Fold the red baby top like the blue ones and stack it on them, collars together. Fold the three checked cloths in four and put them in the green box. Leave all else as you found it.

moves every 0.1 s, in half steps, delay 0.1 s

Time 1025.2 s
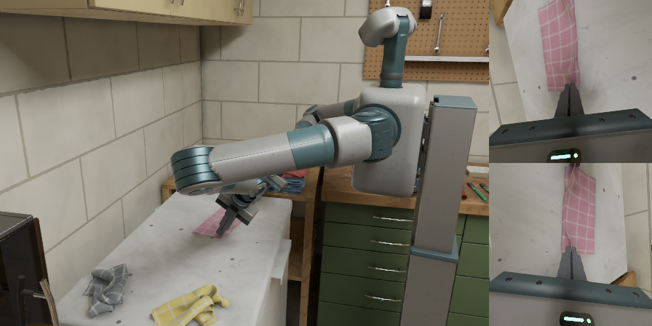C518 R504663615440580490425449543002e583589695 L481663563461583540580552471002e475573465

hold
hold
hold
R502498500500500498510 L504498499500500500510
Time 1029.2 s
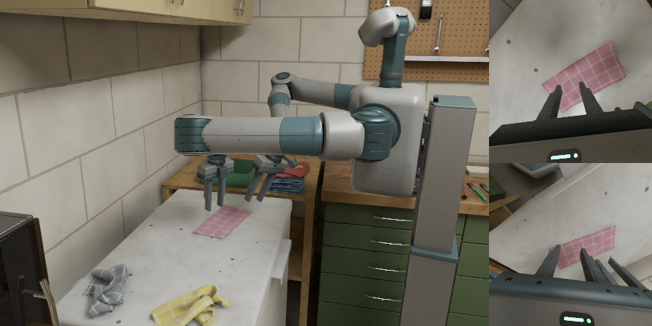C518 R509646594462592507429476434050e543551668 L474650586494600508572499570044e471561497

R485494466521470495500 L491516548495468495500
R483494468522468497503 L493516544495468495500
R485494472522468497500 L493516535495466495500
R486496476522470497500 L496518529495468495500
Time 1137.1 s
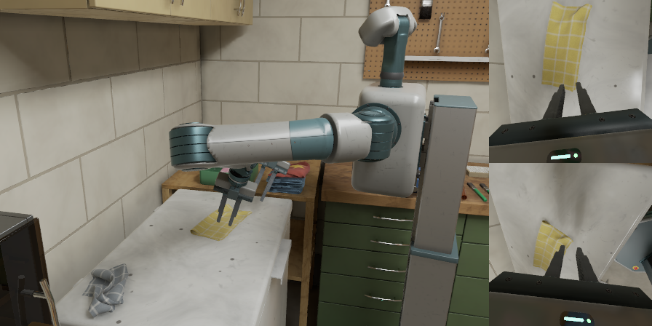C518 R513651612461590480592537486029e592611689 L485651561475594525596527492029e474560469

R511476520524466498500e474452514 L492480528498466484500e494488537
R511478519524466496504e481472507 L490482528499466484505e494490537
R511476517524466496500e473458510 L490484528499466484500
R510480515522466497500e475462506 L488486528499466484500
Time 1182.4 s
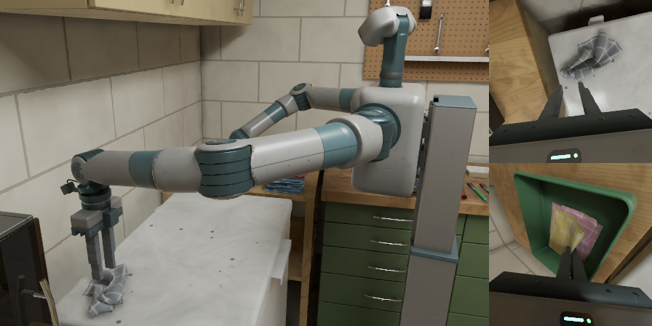C518 R478657702474577559481555419003e566564690 L417639464500600500528500596040e493559426

R504498499500500500505 L500500500500518502500
R504496499 L498502500500522502500
R504496497500500500503 L498504498500524502500
R504494497 L498506498500526500500
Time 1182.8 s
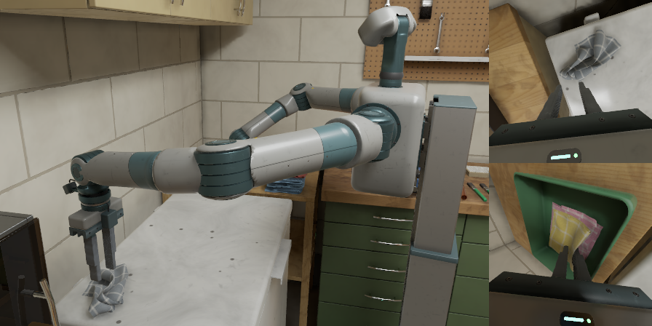C518 R478657702474577559481555419013e566564690 L417639463500600500538500593043e493559426

R503494495 L498506498500530500505
R505490493 L496506499500532500500
R506488489 L495506497500536500500
R508484485 L495508497500536500500
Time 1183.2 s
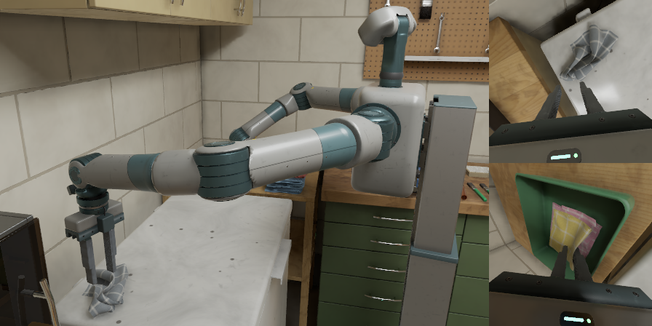C518 R478656701474577559481556419016e566564690 L416641463500600500553500585048e493560427

R509482480 L495508497500538500504
R509480482498500500500 L493510497500538502500
R511478482496500501500 L493510497500540502500
R512474486492502501500 L493510497500540502500
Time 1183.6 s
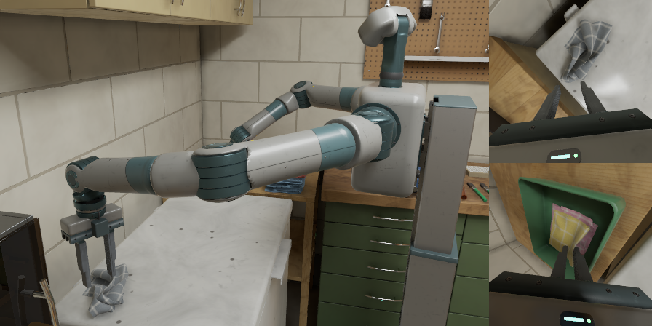C518 R479653698474577558481555419016e566562690 L414643462500600500571500571052e492561428

R512470486492502499500 L493510495500542500504
R512468486490504502500 L493510495498542500500
R512468486488506502503 L493512497498542500500
R512464486485510504503e513474508 L493512497498542500500e487502518
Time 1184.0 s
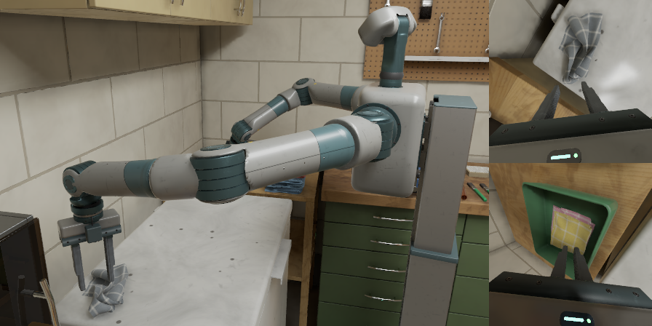C518 R481649695474579555480551416016e568559691 L413645461500600500586500551056e491562429

R510460484483512507500e511476506 L496510499500540500503
R508456487481514509500 L495508497500540500500
R508454487481516509500 L495510497500540502500
R510454486479516509500 L495510497500542502500
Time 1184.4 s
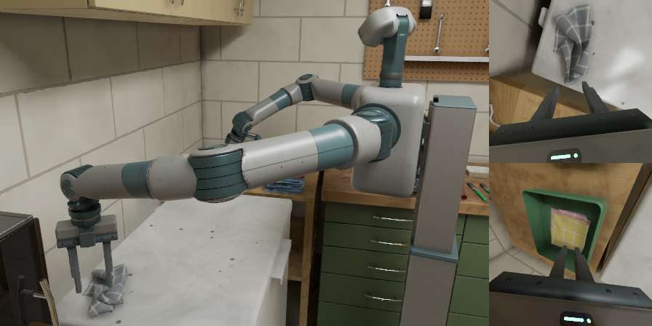C518 R482642693474584549472542414019e572555693 L411648461500600500596500529059e490562431

R509456482479516509500 L498512498500540500503
R509458482479518509500 L500512498500538500500
R509462480479520509503 L500514500500536500500
R511466478478522512500 L500516500500530500500
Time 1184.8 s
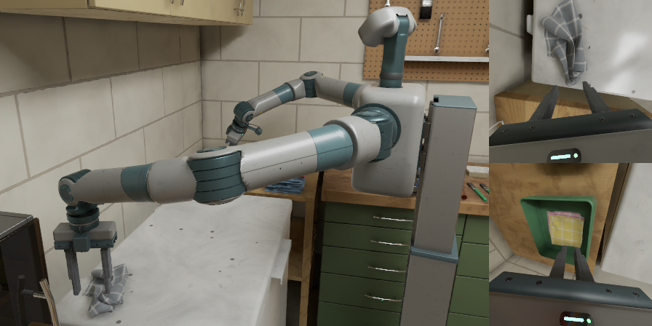C518 R483635690474587541461529413019e576552695 L410650460500600500600500506062e489564432

R514468475478524512500 L502520500500526500500
R516470471476526514500 L502522502500522500500
R515470467476526514500 L502522502500520502500
R517472465476526514500 L500524502500520502500
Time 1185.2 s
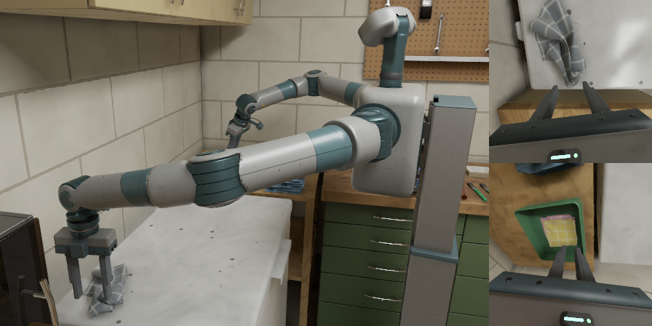C518 R485630685473590533447515416022e579551697 L410654460500600500600500490062e489566433

R518474463476526514503 L502526500498520500500
R520476458476526514500 L502528500498520500500
R520478458476528514500 L502528500500520500500
R519480456478526514500 L502528500500518502500
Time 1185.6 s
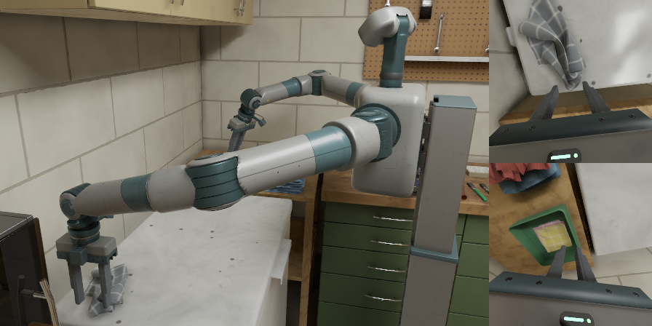C518 R488625679470592525434499425025e584550699 L410659460500600500598500479062e488568434

R518482461480522511500 L504526499500516500500
R517486467483518509500 L502522502500514500500
R512490474487514506500 L502516502500510500500
R508496485490508504500 L502510502
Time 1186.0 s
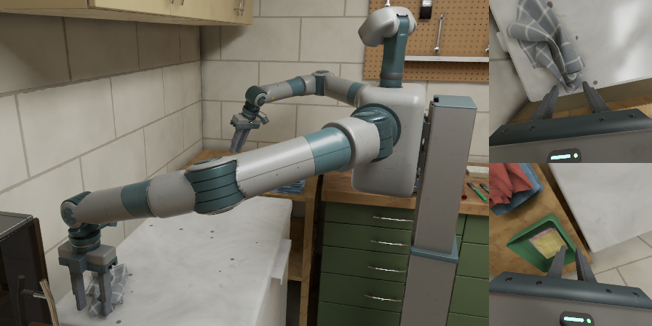C518 R490623672466592519425486435025e587551701 L410664460500600500595500470062e488570435

R505498493
hold
hold
hold
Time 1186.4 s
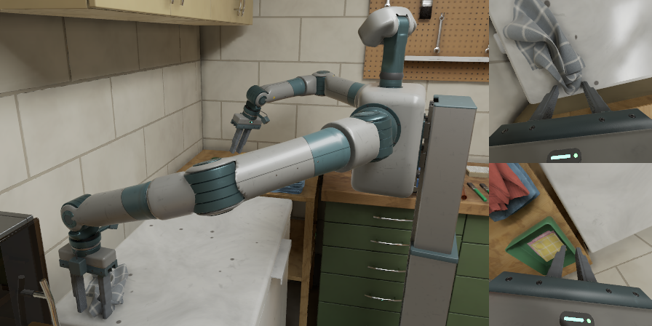C518 R491622671466593516424483437025e588551701 L410665460500600500595500468062e488571435

hold
L502496502
L503494504
hold
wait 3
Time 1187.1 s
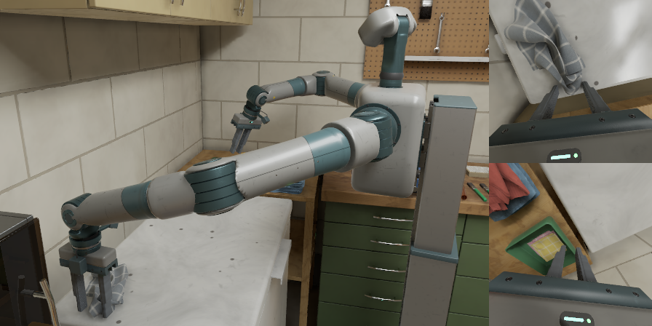C518 R491622671466593516424483437025e588551701 L410665460500600500595500468062e488571435

L504498499500502500490
L504500497500502500479
hold
L504500497
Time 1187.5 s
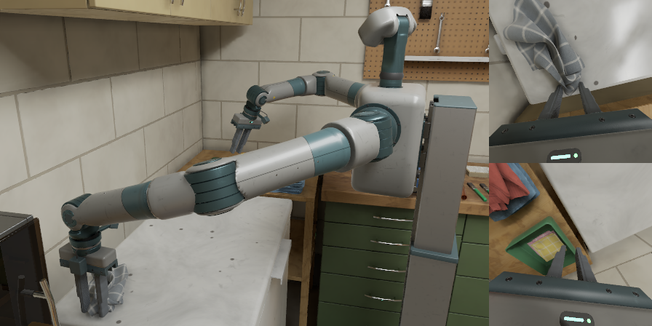C518 R491622671466593516424483437025e588551701 L410665460500600500595500468041e488571435

hold
L504498499500500502490
hold
hold
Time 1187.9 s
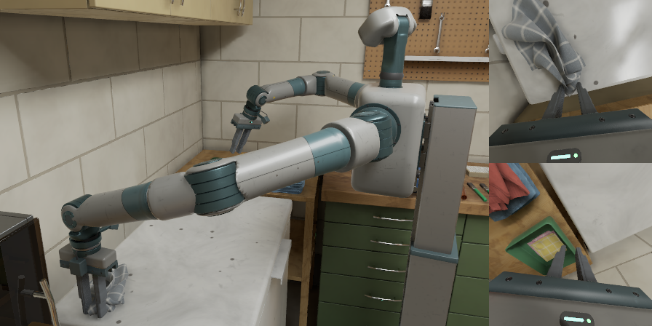C518 R491622671466593516424483437025e588551701 L410665460500600500595500467031e488571435

hold
hold
L502498500500498500490
hold
L504498501
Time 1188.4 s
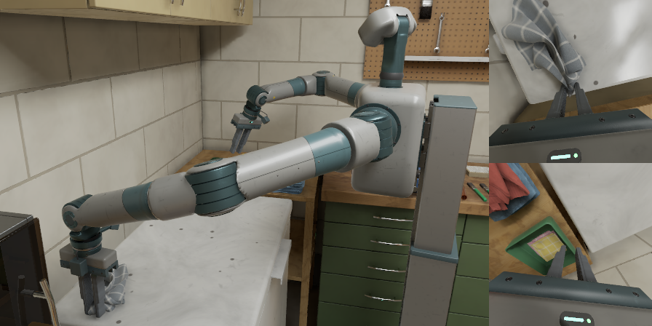C518 R491622671466593516424483437025e588551701 L410665460499600500595501468021e488571434

hold
L504496501500500500492
hold
hold
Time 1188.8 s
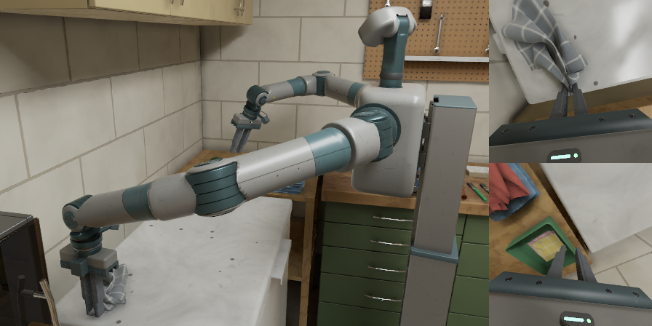C518 R491622671466593516424483437025e588551701 L410665460500600500595500468013e488571434

hold
L502498500500500500494
hold
L504498499500500500495
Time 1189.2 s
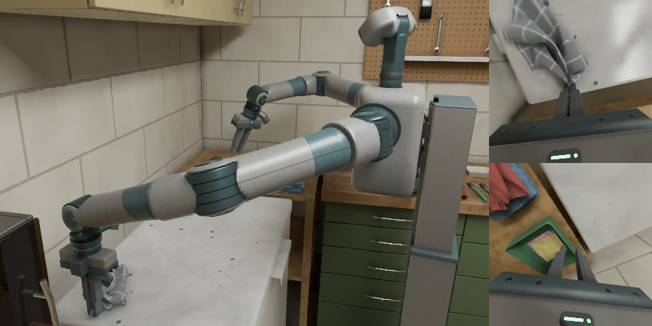C518 R491622671466593516424483437025e588551701 L410665460500600500595500468004e488571434

hold
L504496501
hold
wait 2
R504498497495502497500 L502490500
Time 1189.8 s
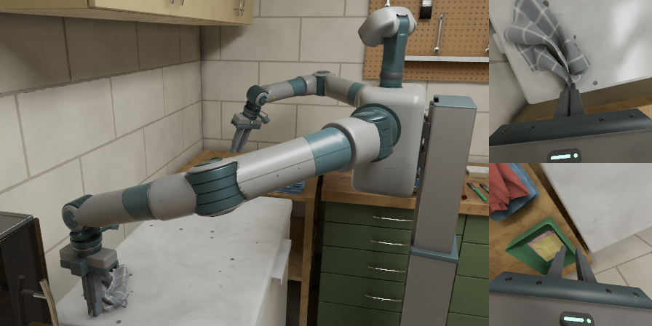C518 R491622671466593516424483437025e588551701 L410665460500600500595500468002e488571434

R505496495491506493500 L502482502
R505494493482508487500 L502472502
R506494489477510481500 L505464503
R508492487470512476500 L505458503
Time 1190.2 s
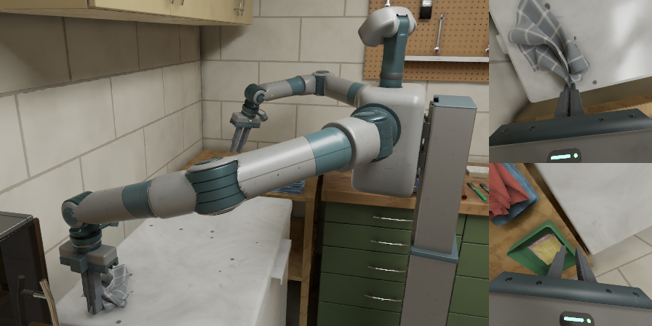C518 R491622670471595512421483441025e587551701 L410662460500600500595500468002e488570434

R509492482465514473503 L507454505498502500500
R509492482463516473500e470500487 L507450507
R511492482463516471500 L507450509
R511492480463516471500 L508448513
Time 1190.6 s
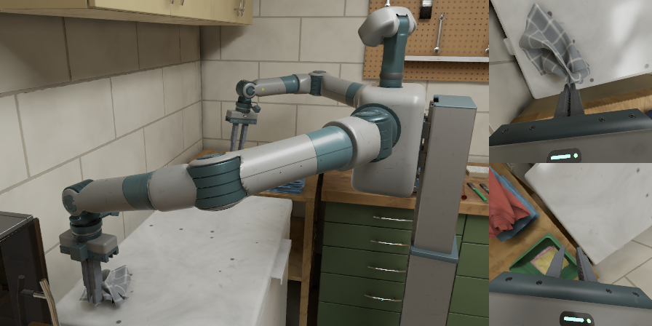C518 R492621667486599494414485451028e583551699 L411655461499600500595500468002e489567432

R511490480463516471500 L510450513
R511492480463516471500 L510450513
R513492480463516471500 L510450513
R515492477463516471500 L512450514
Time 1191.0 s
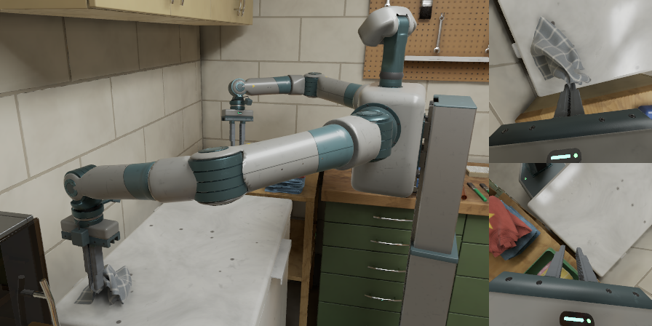C518 R494620664501596473408491462028e578552697 L412647463499600500595500468002e490564431

R513490478465516473500 L513448516
R513492478468516479500e475518486 L513448516e497476505
R515492477473518486500e491522497 L515448518
R516492475478518491500e509518505 L517446520
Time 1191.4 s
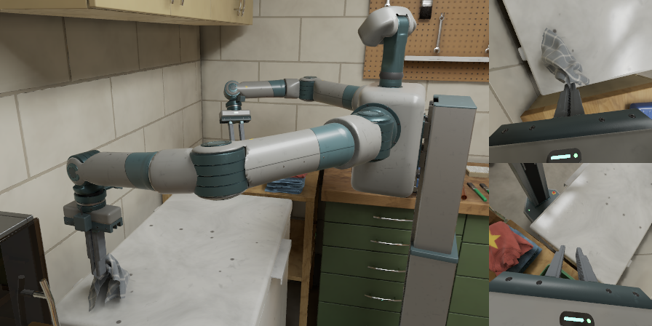C518 R495619660512588454404498472028e573556694 L413639465499600500595500467002e491560429

R518492475483520497500 L523446521500502498500
R516492473484520499500 L528444524
R516490473484522501500 L530444526
R516492471484520499500 L535444529
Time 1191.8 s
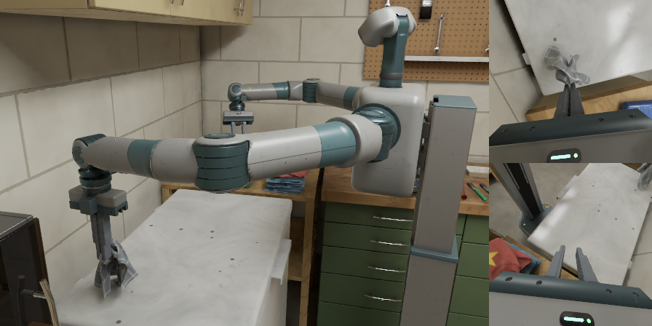C518 R498617656508582444401498484028e577559696 L417630469500600499594500467002e492557428

R518492471484520499500 L537444531
R518492471484520499500 L539446532
R520492471484522501500 L542446534
R520492471484520501500 L544448536
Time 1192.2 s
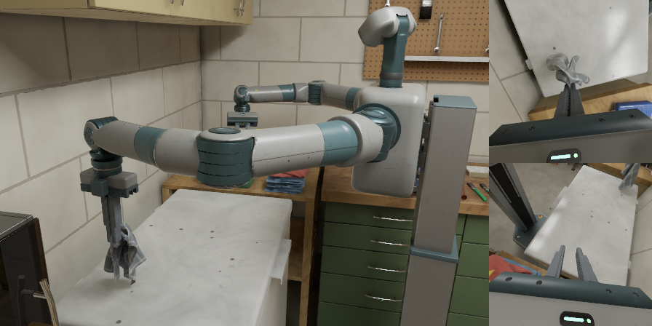C518 R500616651501577436400498496028e584561700 L423621474500600499594500467002e493554426

R520492471484520499500 L546450535502502500500
R519492469484520499500 L546454535
R517492469484520499500 L544456538
R517494469484520501500 L544460538
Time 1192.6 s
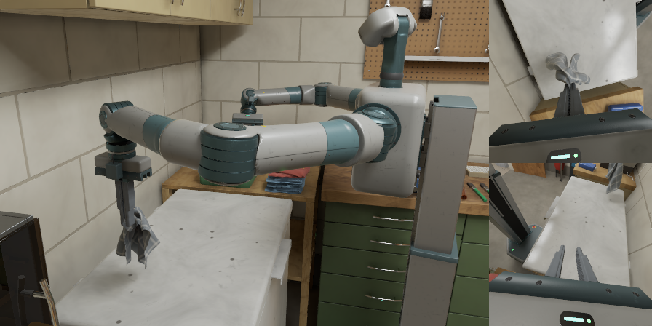C518 R503615646494571430400499508028e591563702 L430613480500600500594500466002e495551424

R517496469484520502500 L545462540e497482507
R518496471485520504500 L547466539
R517494469485520504500 L549468543500502500500
R517494469485518506500 L554470544
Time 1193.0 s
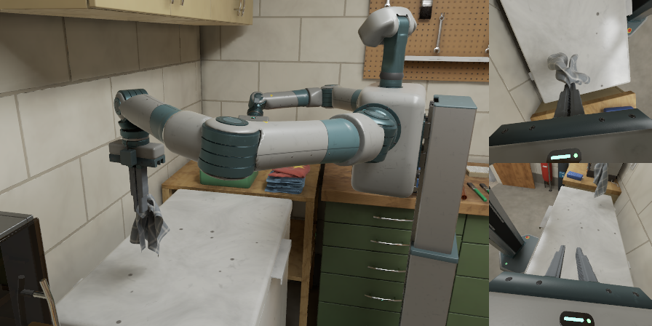C518 R505615640484564425402499520028e599566705 L437607486500600500594500466002e495549424

R517494469485518506500 L554472546
R517496469485518506500 L556474546500502498500
R517496469485520506500 L556476548
R517496467485520504500 L558476550500502498500
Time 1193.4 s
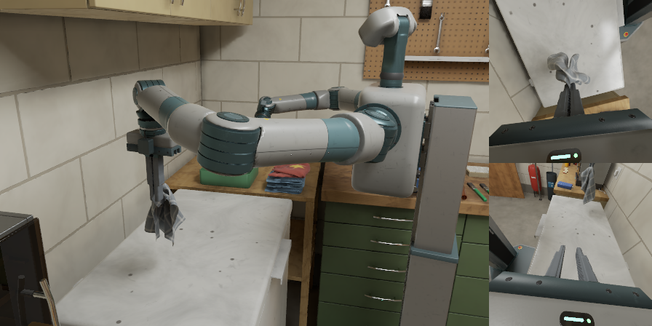C518 R508614635474557422405498531028e608568706 L446603494500600500594500465002e495547425

R517496467485520506500 L559476551
R517496469485518506500 L559474551e489482518
R515498469485518506500 L557476552502502500500e487478522
R515498469485518506500 L555476552
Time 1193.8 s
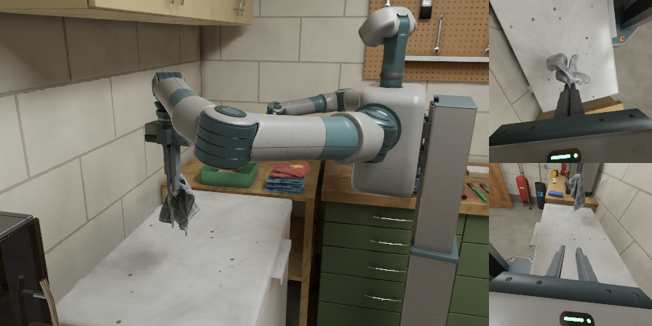C518 R510614630463549421409497542028e616571707 L456599503500600499593500464002e494545427

R515498467485518504500 L551474553
R515498469485520506500 L547472553500502498500
R513496470487518506500 L545472552
R511498470487516506500 L541472552
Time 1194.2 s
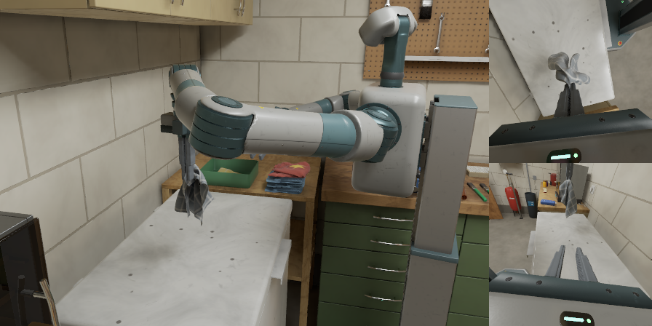C518 R512614625453541422414499552028e622573708 L464595512500600500593500463002e491541431

R511498470489514506500 L538470551500502500500
R511500470491512507500 L537466553
R511498470493512507500 L534466551e483468545
R511498470493510507500 L535466553
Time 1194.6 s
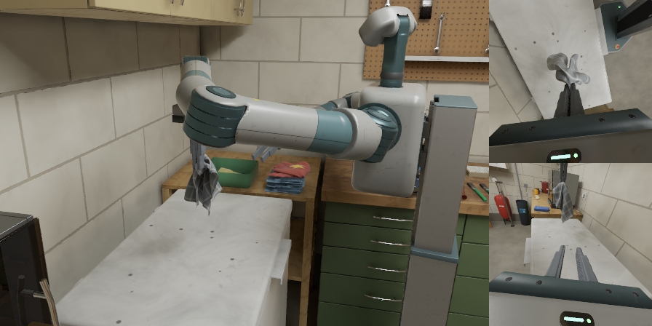C518 R514614620445534424419499559028e626575707 L470590521500600499593500462002e488537438

R511498470493510507500 L535466553
R511498470491510507500 L535464553502502500500
R511498470491510507500 L533462554
R509496470491510507500 L532462552
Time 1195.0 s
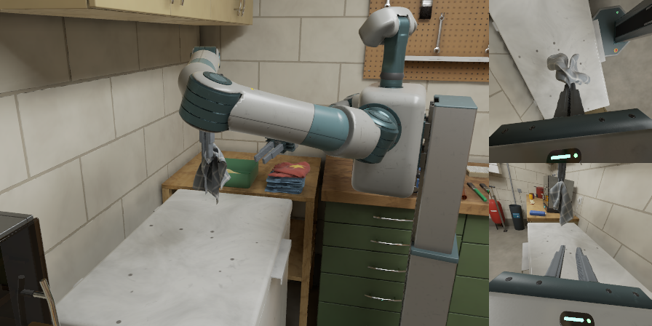C518 R515614615439529426423498563028e628577707 L475584530500600499592500462002e485532446

R509498470493510507500 L531460554500502500500
R509498470493510507500 L531460554
R509498470493510507500 L529460554
R510498472493510507500 L527460554e493464558
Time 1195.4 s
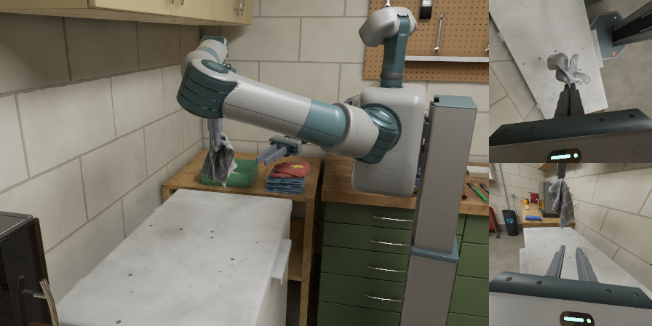C518 R517614610433523429427498568028e629579707 L480578539500600499592500461002e483527455

R510496472493510507500 L527458554502502500500e497462555
R508498472493510507500 L525458555
R507498470493510507500 L525456555
R507498470493510507500 L523456555
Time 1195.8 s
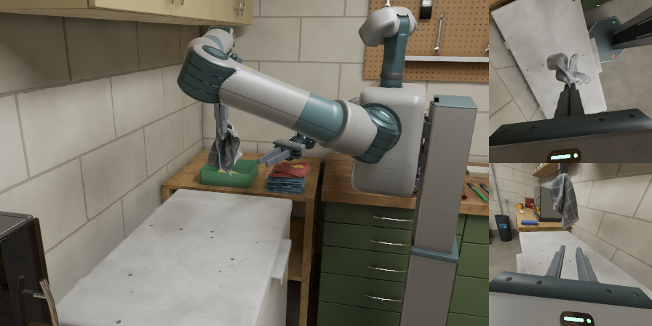C518 R518614606428517432431498572028e628581706 L485571549500600500592500460002e482520464

R507498470493510505500 L521456555500502500500
R506498473493510505500 L519458554
R506498477493510505500 L516462548
R505498481495508505500 L512468539
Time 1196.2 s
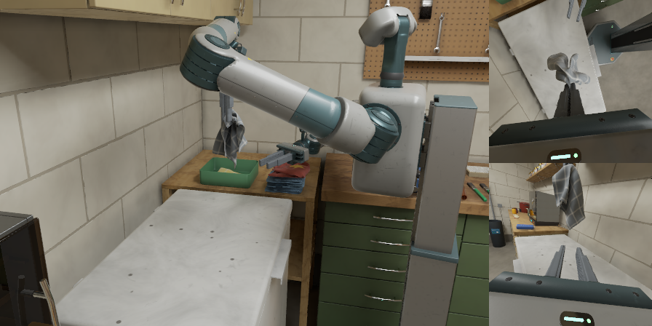C518 R519614602424512436436499576028e626585706 L488564559500600499591500459002e482515475

R504498485497506505500 L510476527
R502498489 L506484515
hold
hold
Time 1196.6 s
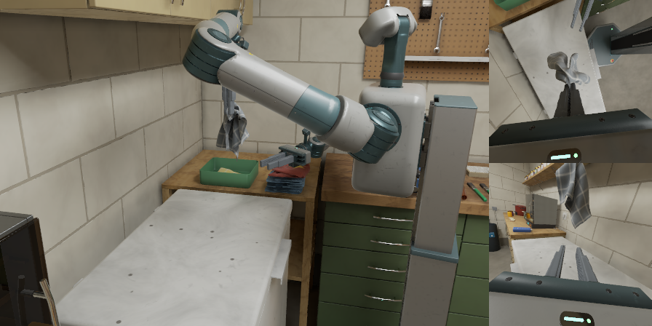C518 R519614600422509438438499579028e624588705 L489560564500600500591500459002e483512481

R501498496
hold
hold
hold
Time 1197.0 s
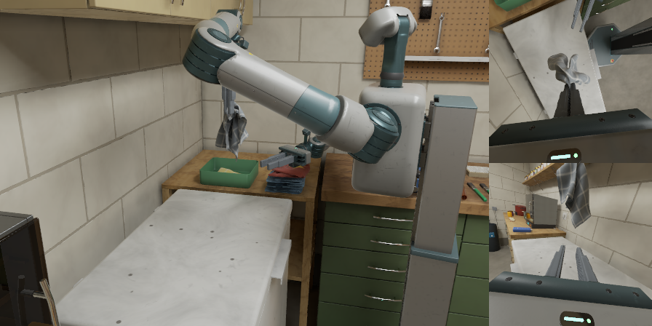C518 R519614599422509438438499579028e624588705 L489560564500600500591500459002e483512481

hold
R499498496 L501500494
R499498494
L501500494
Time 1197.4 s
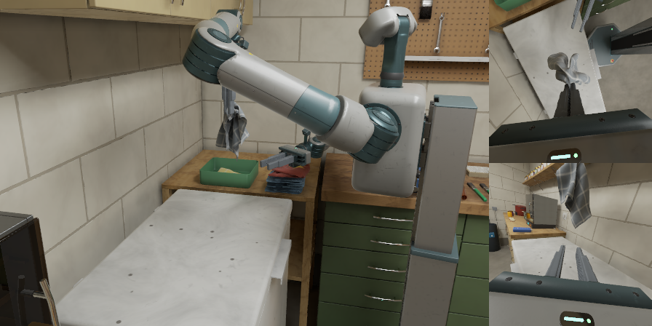C518 R519614599422509438438499579028e624588705 L489560564500600500591500459002e483512481

hold
hold
hold
hold
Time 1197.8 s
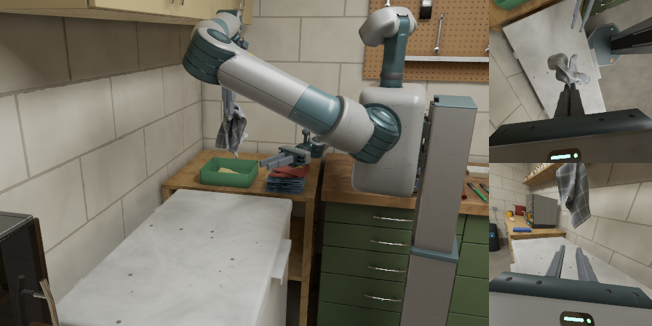C518 R519614599422509438438499579028e624588705 L489560563500600500591500459002e483512481

hold
hold
hold
hold
R499496496498500502500 L504496497500494500500
